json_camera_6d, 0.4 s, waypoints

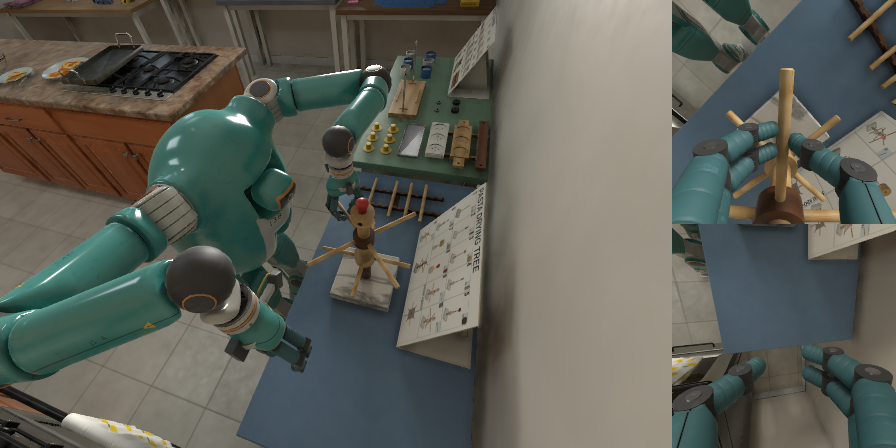R -86 213 516, 27 65 71, 91 7 -41, 34, tips 0 -26 146, 12 25 146, -12 25 147. L 29 -33 893, 11 65 75, 89 -40 22, 7, tips 0 12 145, 12 -13 146, -12 -13 146. Base. Camera 902, -10 -63 -77
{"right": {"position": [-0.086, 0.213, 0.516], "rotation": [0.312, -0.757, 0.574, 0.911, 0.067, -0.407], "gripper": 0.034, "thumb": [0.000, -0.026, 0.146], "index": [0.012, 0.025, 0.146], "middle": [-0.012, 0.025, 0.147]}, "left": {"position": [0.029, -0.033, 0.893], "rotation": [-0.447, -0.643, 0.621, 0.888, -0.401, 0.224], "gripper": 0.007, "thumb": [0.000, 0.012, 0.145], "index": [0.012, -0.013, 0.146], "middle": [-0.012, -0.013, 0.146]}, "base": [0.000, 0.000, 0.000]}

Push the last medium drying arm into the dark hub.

{"right": {"position": [-0.085, 0.213, 0.516], "rotation": [0.312, -0.757, 0.574, 0.911, 0.067, -0.407], "gripper": 0.033, "thumb": [0.000, -0.026, 0.146], "index": [0.012, 0.024, 0.146], "middle": [-0.012, 0.024, 0.147]}, "left": {"position": [0.028, -0.039, 0.886], "rotation": [-0.447, -0.644, 0.621, 0.888, -0.401, 0.224], "gripper": 0.014, "thumb": [0.000, 0.016, 0.145], "index": [0.012, -0.016, 0.146], "middle": [-0.012, -0.016, 0.146]}, "base": [-0.001, 0.000, 0.000]}
